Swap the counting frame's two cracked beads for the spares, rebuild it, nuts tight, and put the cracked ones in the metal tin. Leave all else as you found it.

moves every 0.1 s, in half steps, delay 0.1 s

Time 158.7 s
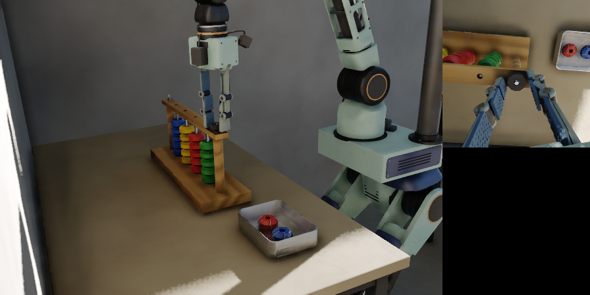C520 R491568485500600499577499436038e561482534

R500500500502390502500
R500500500502390500500
R500502500500388500500
R500500500500390500500
R500500500500390500500e488502516
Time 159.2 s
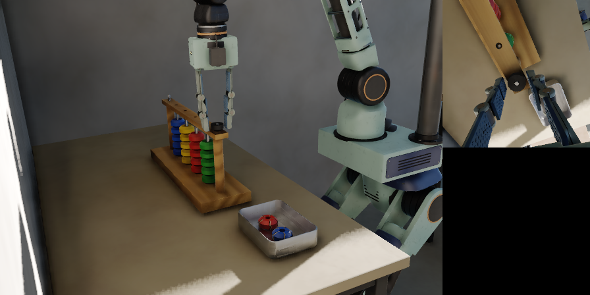C520 R491568485500600500590500543038e559482537

R500500500500390500500
R498500502500392502500
R500500498500398502500
R500500498500408500500
R500500500500444500500
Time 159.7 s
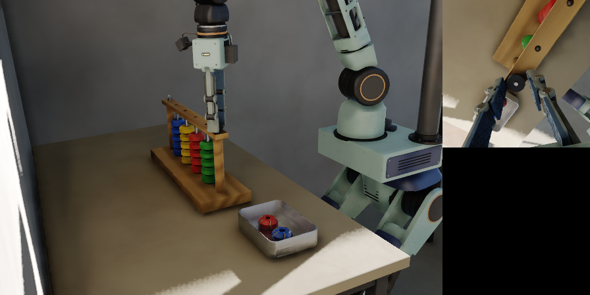C520 R490568485500600500521500598038e557482540

hold
R500500500500498500500
R500500500
R500500500500500500482
hold
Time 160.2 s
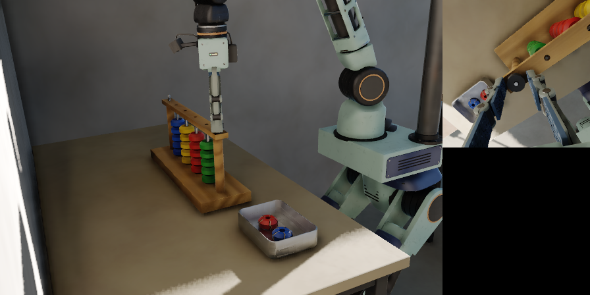C520 R490568485500600500496500600038e557483540

hold
hold
hold
hold
R500500500500508500500
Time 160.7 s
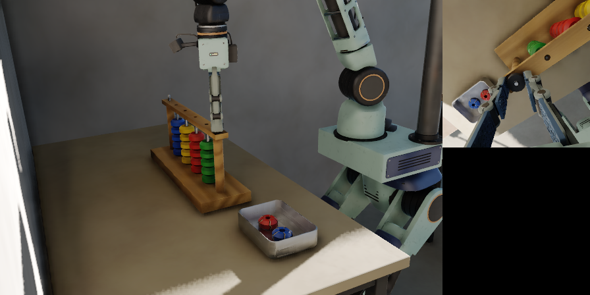C520 R491568485500600500496500600028e557483540

R500500500500540500500
R500500500500576500490
R500500500500598500500
R500500500500606498500
R500500500500610498500
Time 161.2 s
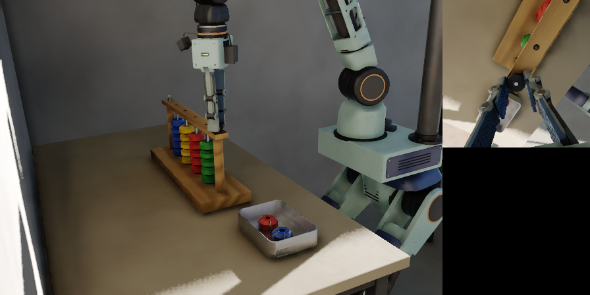C520 R491568485500600500544500590028e558482539

R500500500500610500500
R500500500500610500500
R500500500500610500500
R498500500498610500500
R498500500498610500500
